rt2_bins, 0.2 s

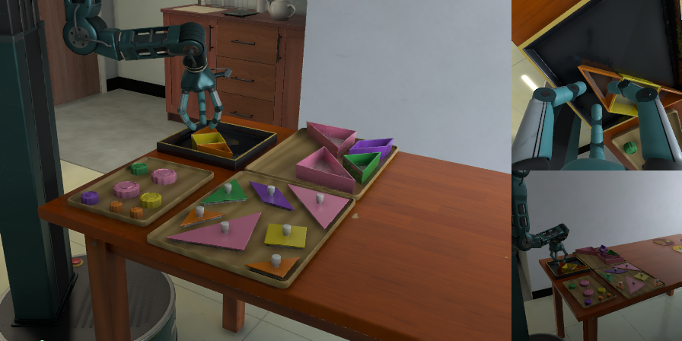R 350 20 60, 10 -4 -99, -2 -100 3, 39, tips 0 -28 153, 24 14 152, -24 14 152. Base. Camera 387 -1366 530, 7 91 -40, 100 -6 4

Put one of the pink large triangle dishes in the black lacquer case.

0 153 126 130 131 132 120 186 128 128 128 128 128 128 128 128 128 128 128 128
